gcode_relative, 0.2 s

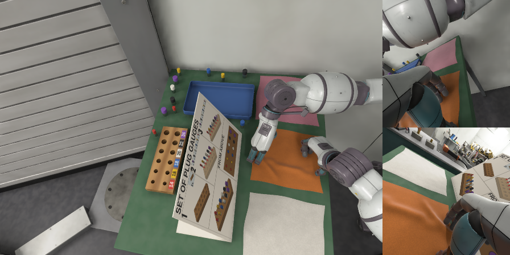R 758 -247 21, 5 -2 -100, 58 82 2, 61, tips 21 12 153, 30 95 155, 6 90 155. L 576 -195 21, 5 -1 -100, -15 99 -2, 62, tips 21 -12 153, 30 -98 155, 6 -90 155. Base. Camera 911 193 945, 10 -53 -84, -99 3 -14

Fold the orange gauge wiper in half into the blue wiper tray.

T1 G91 G1 X0.4 Y-0.2 Z0.1 A0.2 B-0.7 C0.4 S55.5
T1 M100 (index) 0.0 -4.0 0.1
T1 M100 (middle) 0.0 -3.2 0.0
T2 G91 G1 X0.2 Y-0.2 Z-0.6 A0.0 B0.0 C0.0 S45.0
T2 M100 (index) -0.1 3.0 0.1
T2 M100 (middle) 0.0 3.2 0.0
